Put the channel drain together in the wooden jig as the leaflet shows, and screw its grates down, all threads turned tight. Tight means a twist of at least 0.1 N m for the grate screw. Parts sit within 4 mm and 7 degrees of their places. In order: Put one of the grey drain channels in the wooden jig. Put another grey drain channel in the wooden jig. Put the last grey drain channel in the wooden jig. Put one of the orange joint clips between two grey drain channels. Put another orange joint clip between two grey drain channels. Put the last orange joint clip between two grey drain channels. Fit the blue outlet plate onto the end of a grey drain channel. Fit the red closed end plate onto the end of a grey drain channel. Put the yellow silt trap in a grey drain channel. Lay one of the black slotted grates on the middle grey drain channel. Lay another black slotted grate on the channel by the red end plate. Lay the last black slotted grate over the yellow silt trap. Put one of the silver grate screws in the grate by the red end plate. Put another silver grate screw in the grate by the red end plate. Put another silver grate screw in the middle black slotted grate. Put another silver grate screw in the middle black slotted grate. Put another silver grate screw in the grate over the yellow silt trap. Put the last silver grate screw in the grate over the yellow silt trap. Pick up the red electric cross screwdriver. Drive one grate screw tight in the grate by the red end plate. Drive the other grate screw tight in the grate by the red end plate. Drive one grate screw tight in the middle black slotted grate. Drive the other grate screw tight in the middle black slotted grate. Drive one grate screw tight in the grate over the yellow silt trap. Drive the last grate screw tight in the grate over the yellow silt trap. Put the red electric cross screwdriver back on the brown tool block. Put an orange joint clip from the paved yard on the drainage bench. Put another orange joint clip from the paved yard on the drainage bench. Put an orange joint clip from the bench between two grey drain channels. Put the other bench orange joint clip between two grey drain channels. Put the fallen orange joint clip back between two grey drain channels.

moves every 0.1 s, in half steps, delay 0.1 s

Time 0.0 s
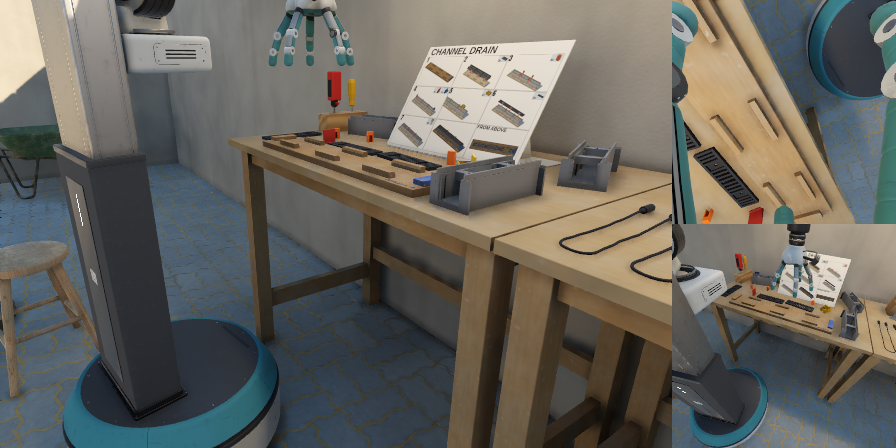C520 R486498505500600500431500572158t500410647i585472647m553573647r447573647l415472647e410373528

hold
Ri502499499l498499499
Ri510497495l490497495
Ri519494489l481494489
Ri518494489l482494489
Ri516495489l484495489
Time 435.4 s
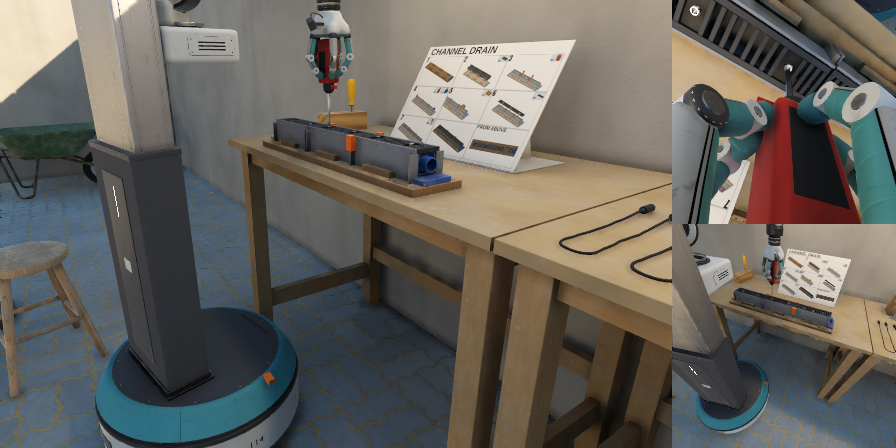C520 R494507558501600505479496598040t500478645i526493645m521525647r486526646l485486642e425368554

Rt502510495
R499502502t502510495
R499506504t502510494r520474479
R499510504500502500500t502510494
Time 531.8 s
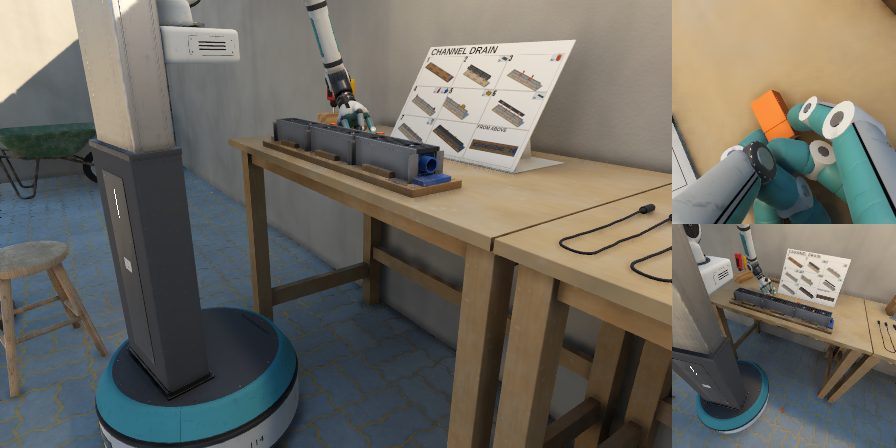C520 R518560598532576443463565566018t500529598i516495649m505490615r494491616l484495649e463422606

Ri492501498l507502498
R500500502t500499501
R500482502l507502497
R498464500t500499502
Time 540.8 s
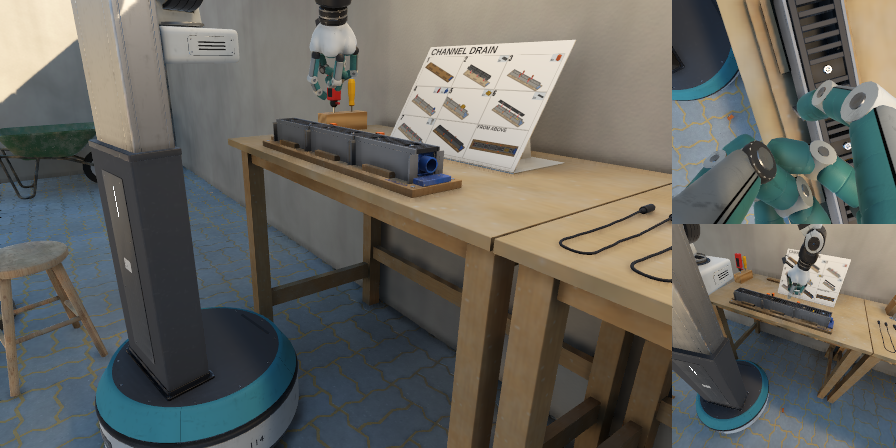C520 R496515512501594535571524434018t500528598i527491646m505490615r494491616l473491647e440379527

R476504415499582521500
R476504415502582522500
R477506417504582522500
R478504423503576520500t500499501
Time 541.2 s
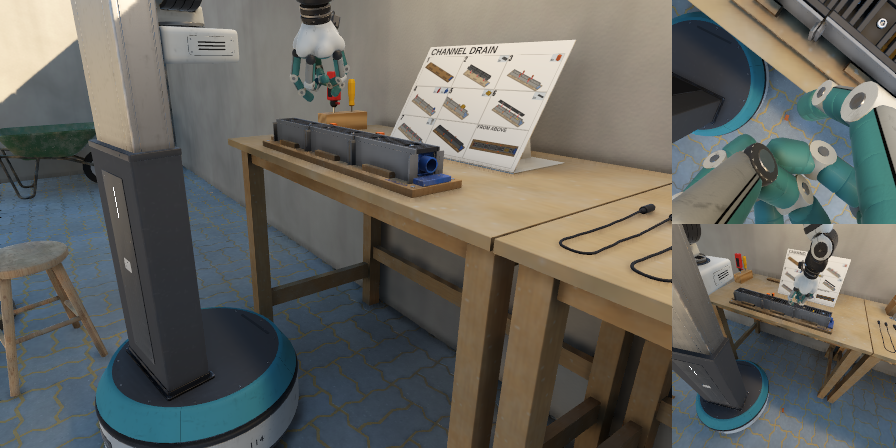C520 R491516492507594535513533407018t500529597i527491646m505490615r494491616l473491647e437381518

R481502433503566518500t500499502
R486502452503550514500
R490502469502532508500
R497500486499516504500t500500503
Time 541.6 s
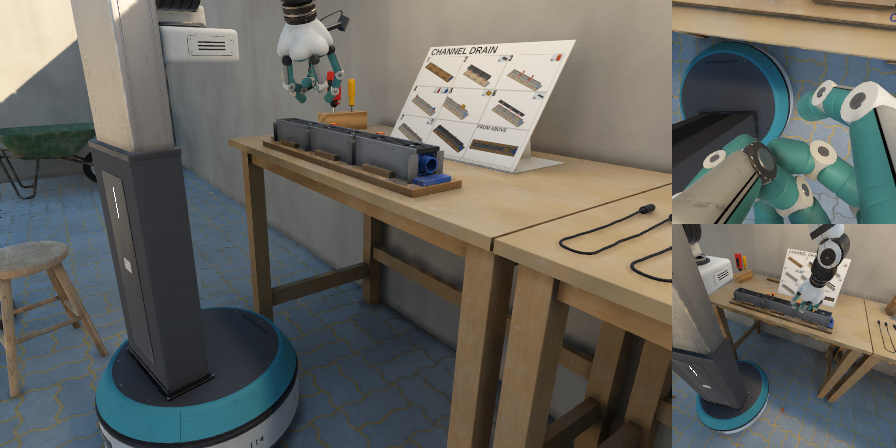C520 R488517480511593534473536411018t500528597i527491646m505490615r494491616l473491647e435383513

hold
R501500504500500500500
R499500504
B500500499
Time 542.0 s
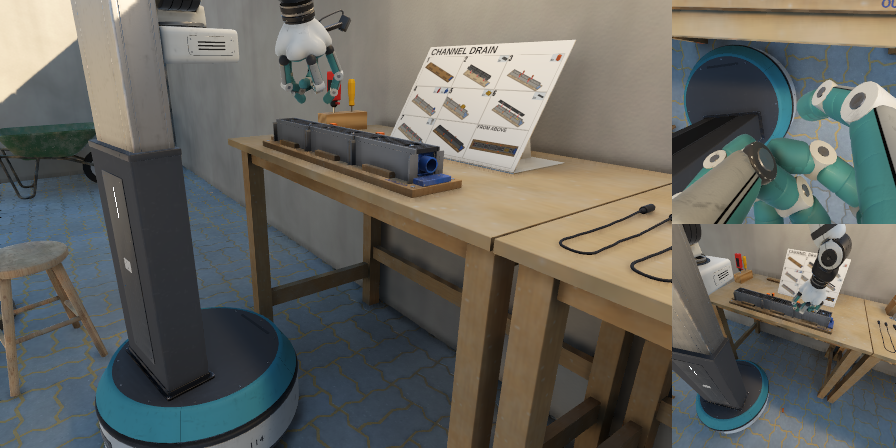C520 R488517480511594534470535411018t500529598i527491646m505490615r494491616l473491647e435383512

B500500490
Rt500499501 B500500474
B500500458
Rt500499502 B500500446
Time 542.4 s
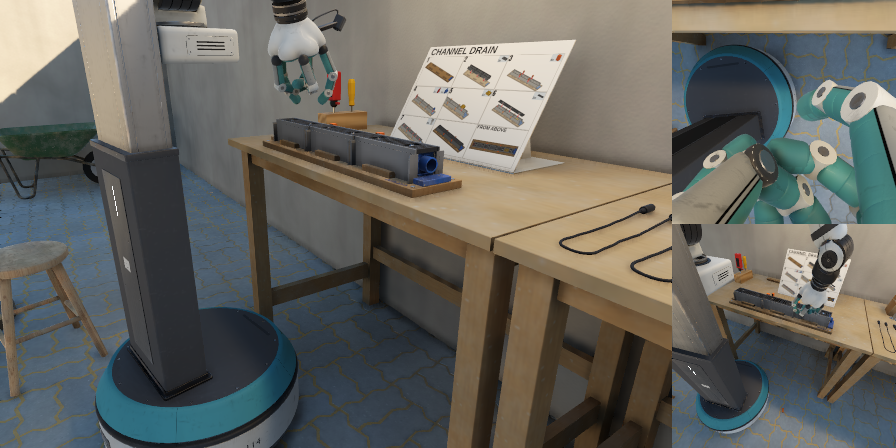C520 R483517473514594533464535414018t500529598i527491646m505490615r494491616l473491647e432383509

B500500438
B500500437
B500501443
B500501453
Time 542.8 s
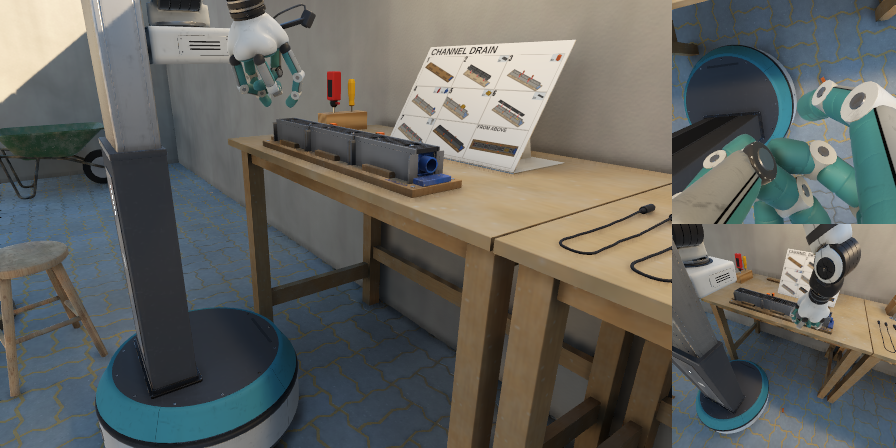C520 R468516457520594529449535422018t500529598i527491646m505490615r494491616l473491647e426383501

B500500468
B500499486
Rt500499501
hold
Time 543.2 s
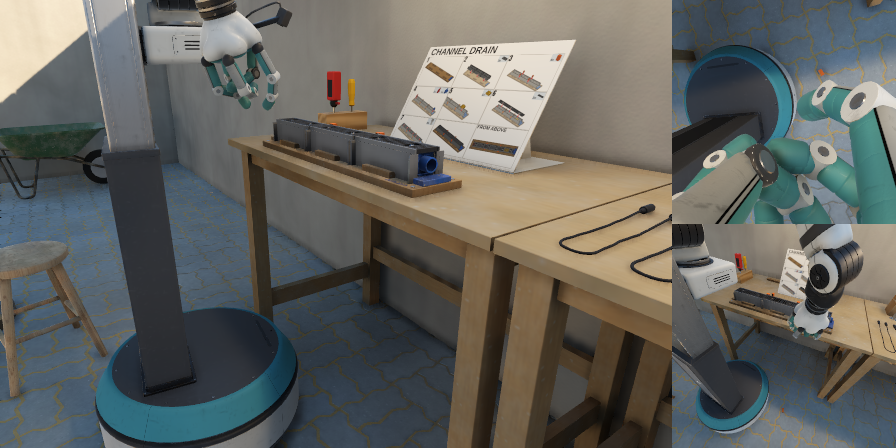C520 R463517452521593529444536425018t500529598i527491646m505490615r494491616l473491647e423384498

Rt500499502
hold
hold
hold
R499502502t500499502
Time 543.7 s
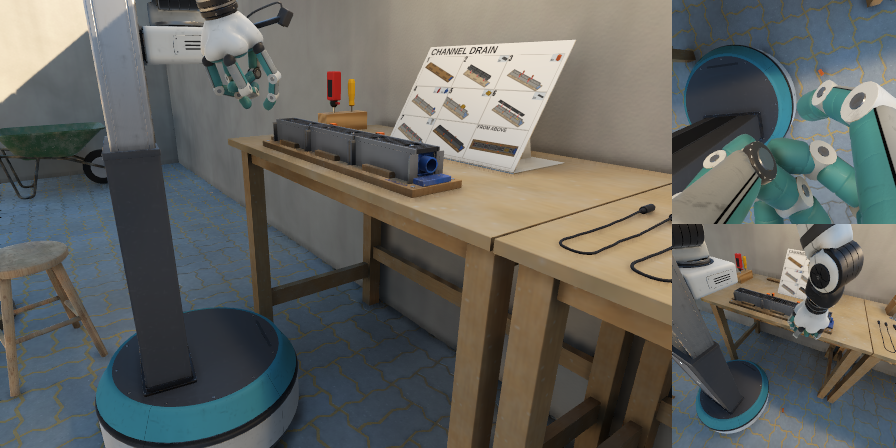C520 R463517452521594528444535425018t500529598i527491646m505490615r494491616l473491647e423384499

R499508502e500510500
R500516502e500518502
R500522502t500499501e500526502
R500528502e500530502
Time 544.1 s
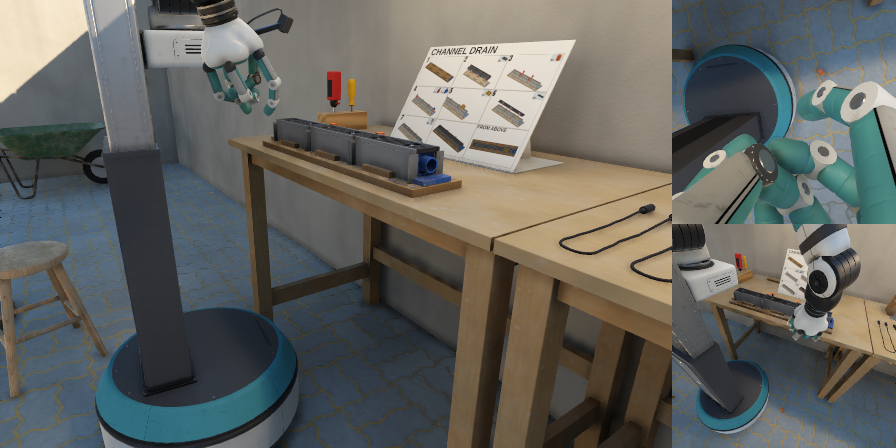C520 R463521452521594528444535425018t500529597i527491646m505490615r494491616l473491647e423387498

R499536504t500499502e500536500
R499542504t500499503e501540498
R500548502e502544493
R500542502e501542498
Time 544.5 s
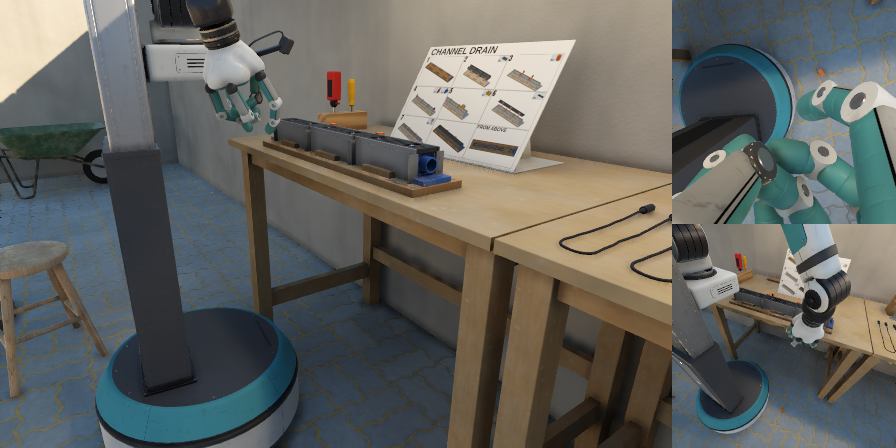C520 R463530452521594528444535425018t500529598i527491646m505490615r494491616l473491647e424396498

R500538502e500540500
R499538502e500540500
R499538502e500540500
R500538502t500499501e500540500
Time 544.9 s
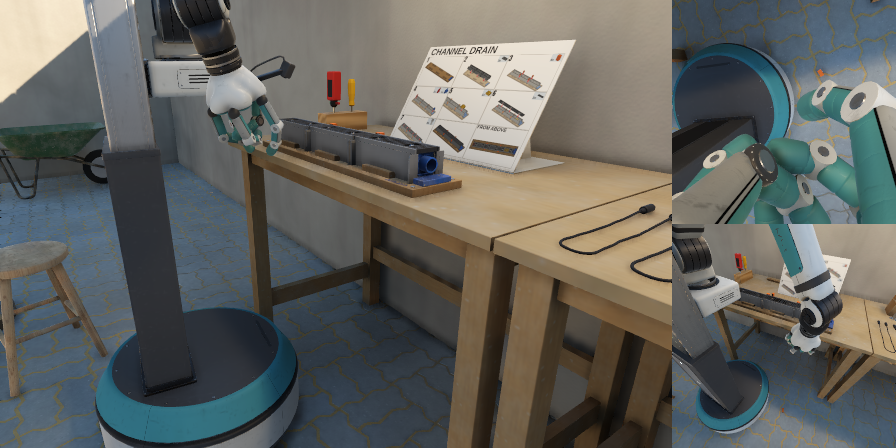C520 R463539452521594528444535425018t500529598i527491646m505490615r494491616l473491647e424405498

R500536502e500538502
R500538502t500499502e500540500
R499538502t500499503e500540500
R499540502e500540500
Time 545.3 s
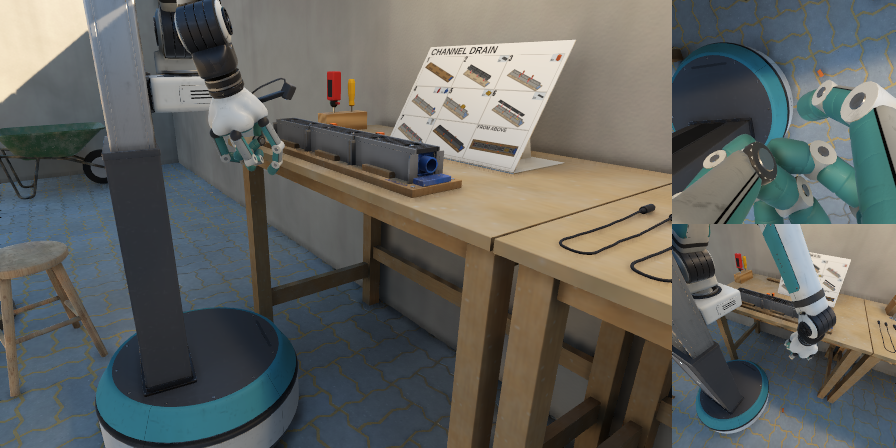C520 R463547452521594528444535425018t500529597i527491646m505490615r494491616l473491647e424412498

R500538502e500540500
R500536502e500538502
R500534502e499538502
R499540502e500540500
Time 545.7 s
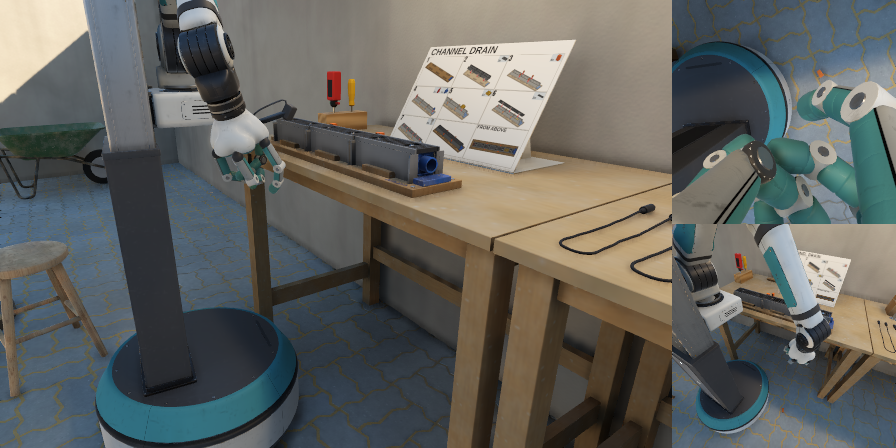C520 R463557452521594528444535425018t500529598i527491646m505490615r494491616l473491647e424423498

R499540502e500540500
R500538502t500499501e500540500
R500540502e500540500
R500538502t500499502e500540500
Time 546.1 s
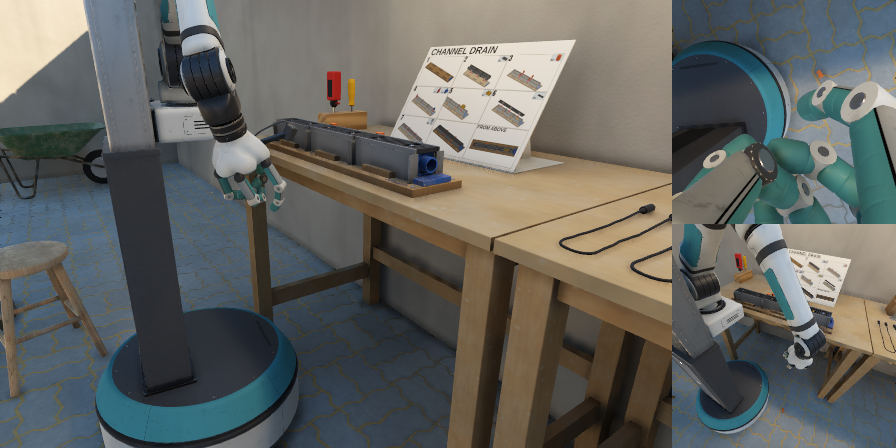C520 R463566452521594528444535425018t500528597i527491646m505490615r494491616l473491647e424432498

R499536502t500500503e499538502
R499538502e500540500
R500538502e500540500
R500538502t500499502e500540500
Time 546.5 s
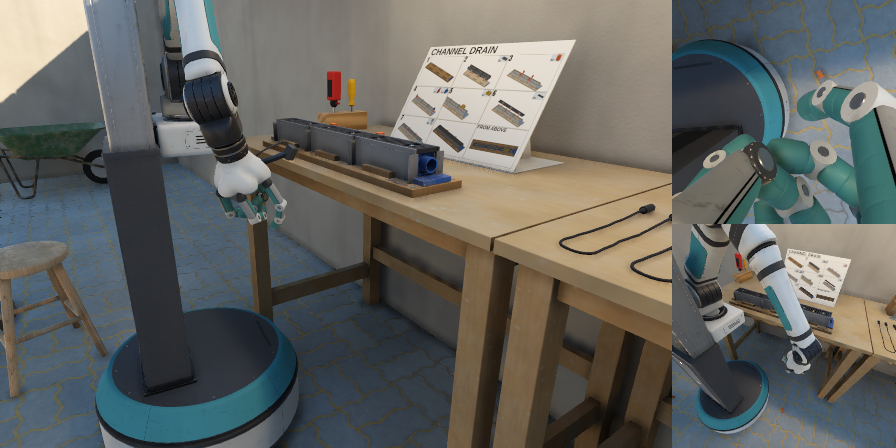C520 R463575452521594528444535425018t500529598i527491646m505490615r494491616l473491647e424441498

R500538502e500540500
R500538502e500540500
R500538502e500540500
R499538502t500499501e500540500
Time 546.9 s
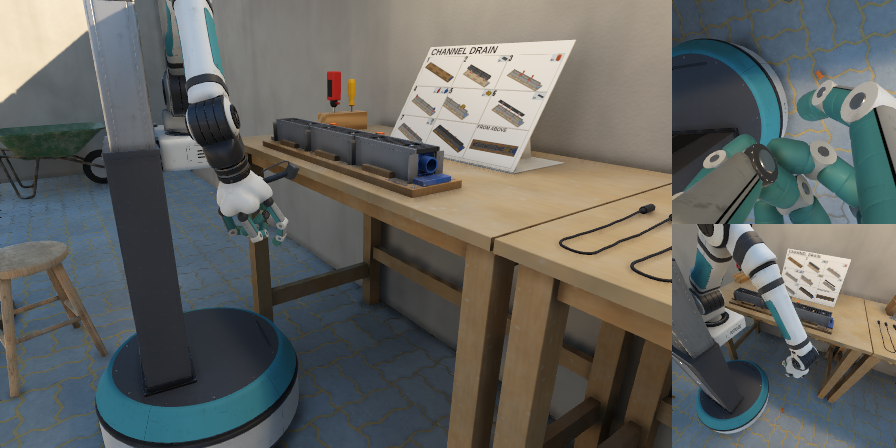C520 R463584452521594528444535425018t500529598i527491646m505490615r494491616l473491647e424450498

R499538502e500540500
R500538502t500499502e500540500
R500536502t500499503e500540500
R500536502m491499491e500540500
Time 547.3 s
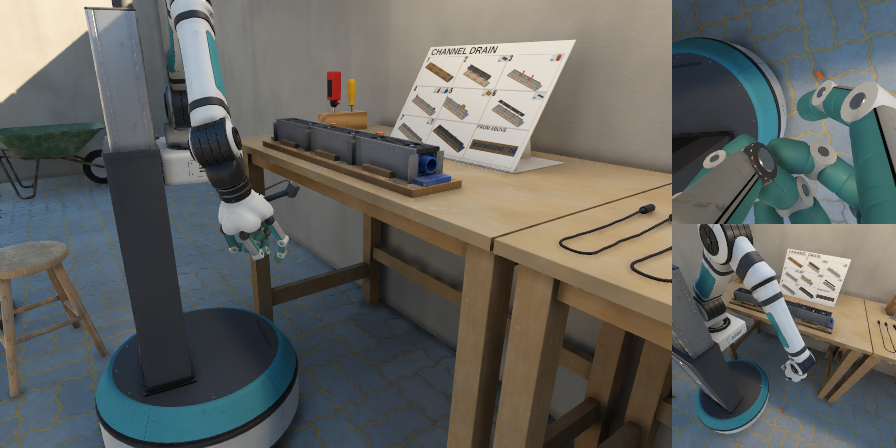C520 R463593452521594528444535425018t500529598i527491646m505490615r494491616l473491647e424458498

R499536502e500540500
R499534502e499538502
R500526500e498534507
R500518500t500499502e499526504
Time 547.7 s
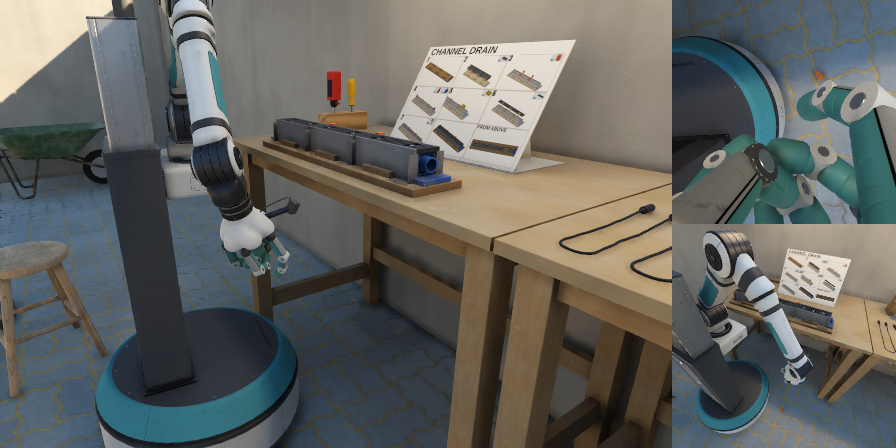C520 R463600452521594528444535425018t500529598i527491646m505490615r494491616l473491647e423467499

R500512502t500499501e500514500
hold
Rt500499502
Rt500499503
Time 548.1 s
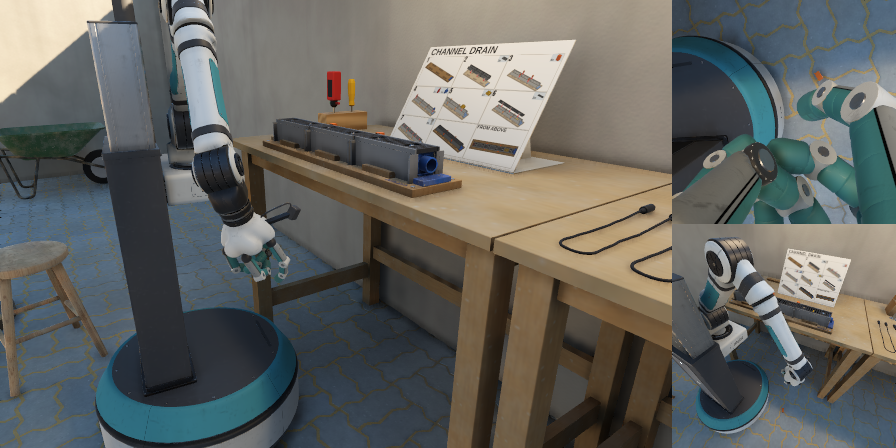C520 R463602452521594528444535425018t500529597i527491646m505490615r494491616l473491647e423468499

hold
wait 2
R500506500e500508500
R500514500e500516500
R499520502e500522500
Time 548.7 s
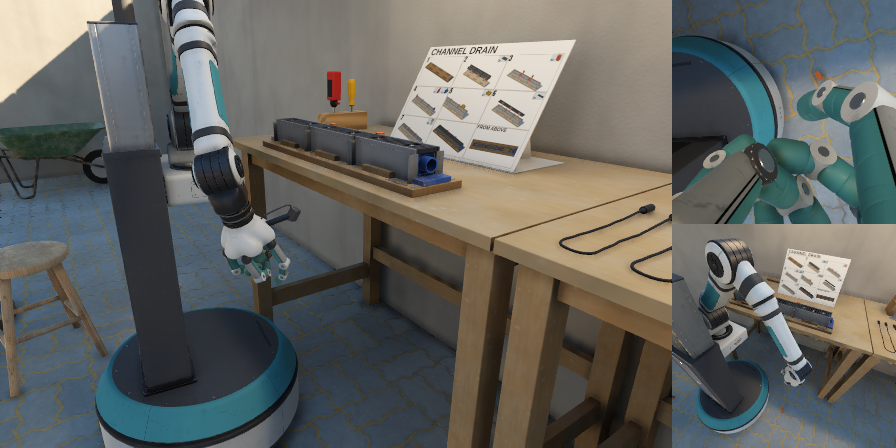C520 R463603452521594528444535425018t500529597i527491646m505490615r494491616l473491647e423470499

R499526502t500499502e499528502
R500534502e500536500
R500540502e501540498
R500546502t500499503e503542495
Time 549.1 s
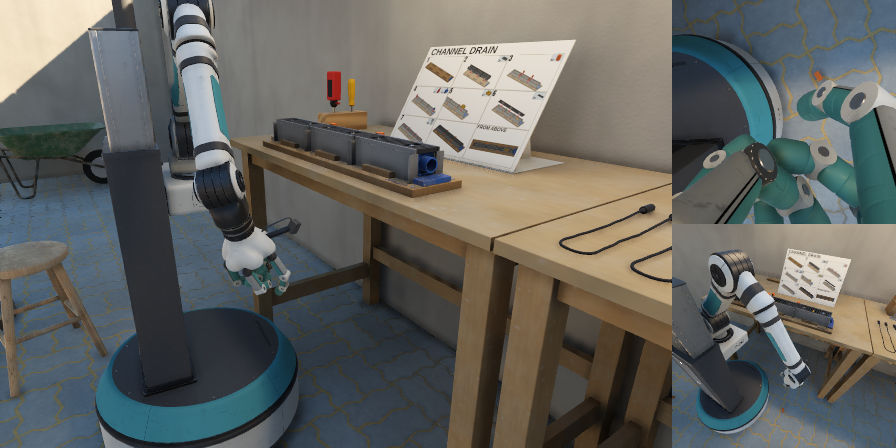C520 R463611452521594528444535425018t500529597i527491646m505490615r494491616l473491647e423478498

R500548502e503544495
R500540502e500542498
R500538500e500540500
R498540500e500540500
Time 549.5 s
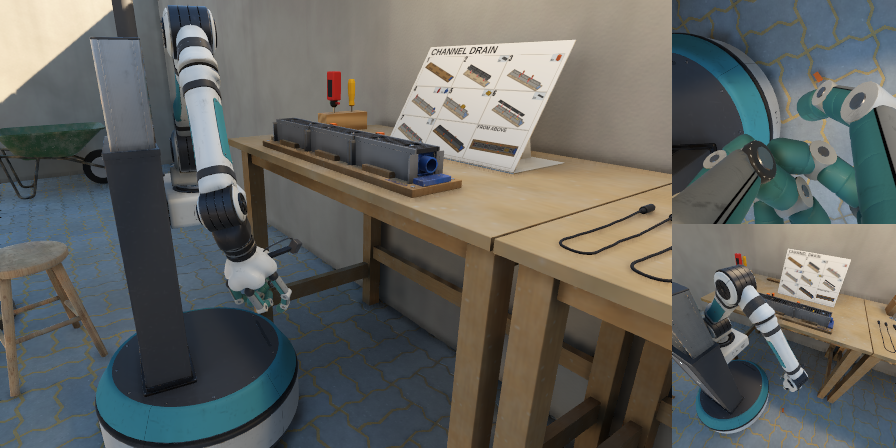C520 R463620452521594528444535425018t500529598i527491646m505490614r494491616l473491647e424485498

R499540502e500540500
R500536502t500499502e500538502
R500538502e500540500
R500538502t500499502e500540500
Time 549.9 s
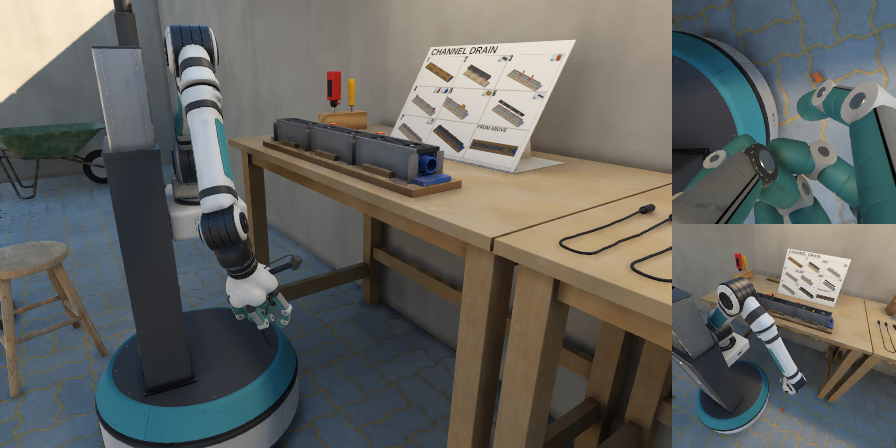C520 R463630452521594528444535425018t500529597i527491646m505490615r494491616l473491647e424496498

R500540502e500540500
R500538500t500499503e500540500
R498536500e498540500
R499538502e500540500
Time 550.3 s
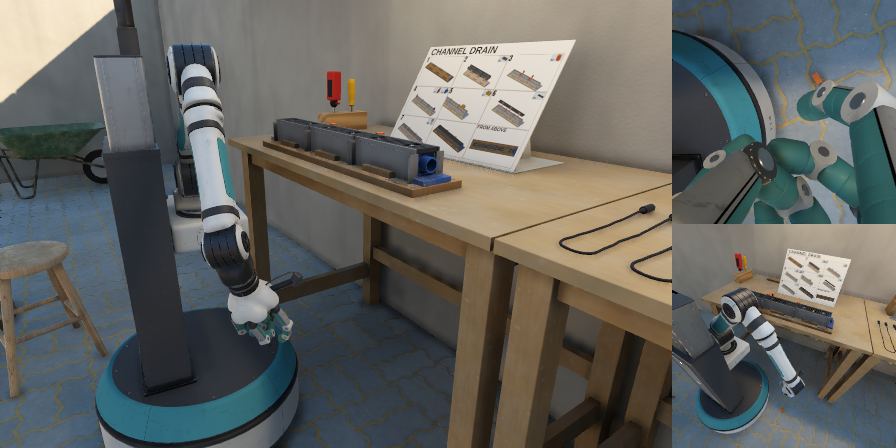C520 R463639452521594528444535425018t500529598i527491646m505490614r494491616l473491647e424505498

R500540502e500540500
R500538502e500540500
R500536502e500538502
R500536500t500499502e500538500
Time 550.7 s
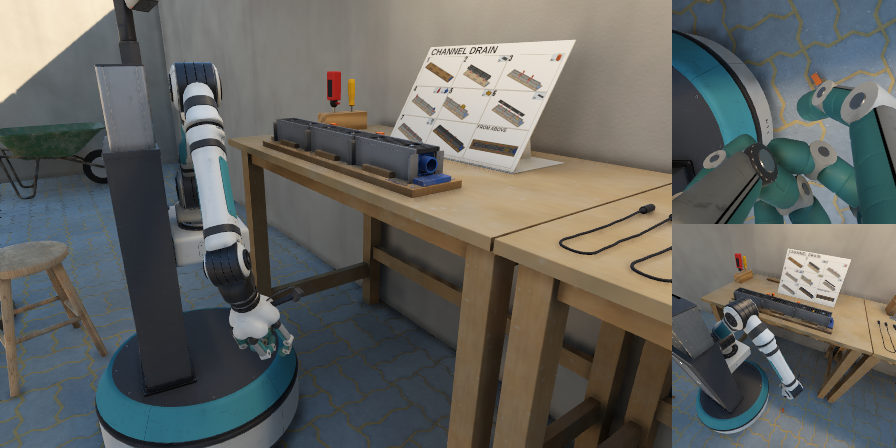C520 R463648452521594528444535425018t500529598i527491646m505490615r494491616l473491647e424514498

R500536500e500538500
R500538502t500499502e500540500
R499538502e500540502
R498538500t500499503e500540500
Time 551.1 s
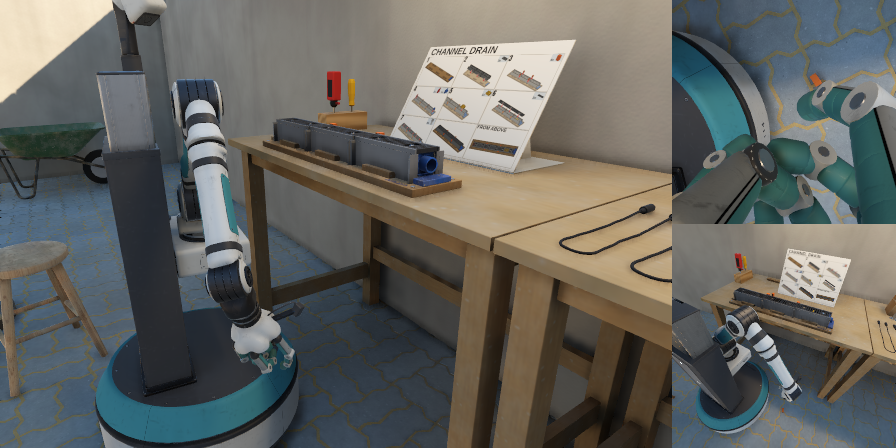C520 R463657452521594528444535425018t500529597i527491646m505490614r494491616l473491647e424522498

R500538500e500540500
R500540502e500540500
R500538502e500540500
R500536500e500540500
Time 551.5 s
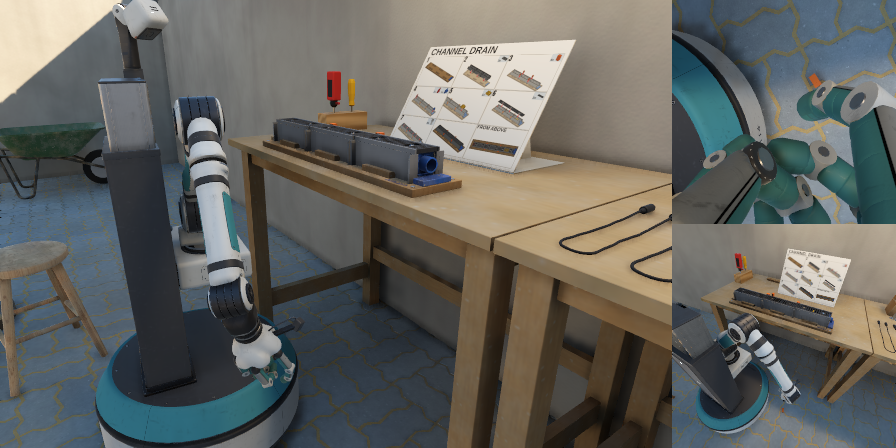C520 R463665452521594528444535425018t500529598i527491646m505490615r494491616l473491647e424531498

R500538500t500499501e500540500
R500538502e500540500
R500538502t500499502e500540500
R500538500e500540500
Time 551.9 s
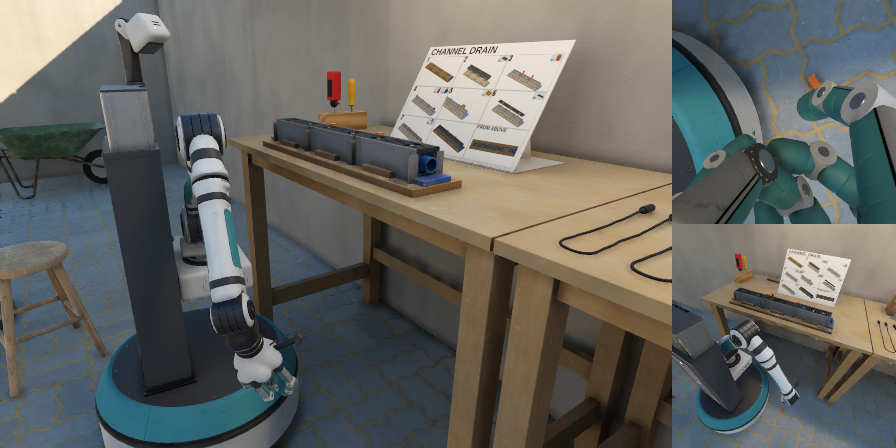C520 R463674452521594528444535425018t500529597i527491646m505490615r494491616l473491647e424540498

R500538500t500499503e500540500
R499536502e499538502
R499530502e497536505
R500520500e497528505
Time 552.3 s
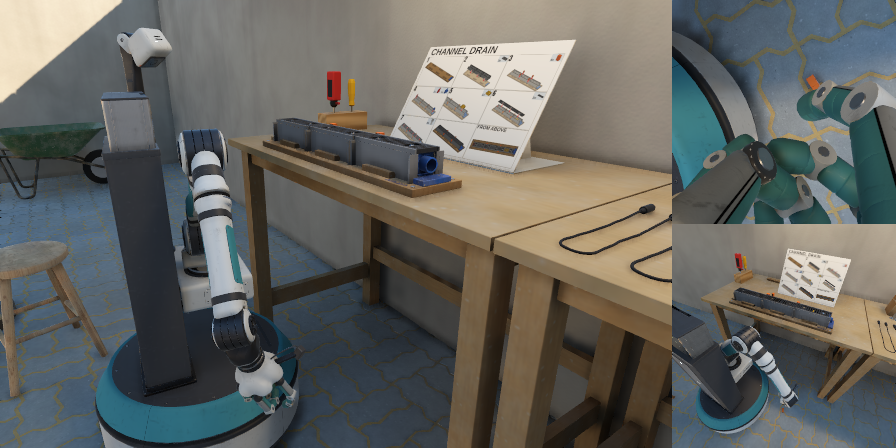C520 R463682452521594528444535425018t500529598i527491646m505490614r494491616l473491647e423549498

R500512500e499518502
R500506500t500499502
hold
Rt500499502
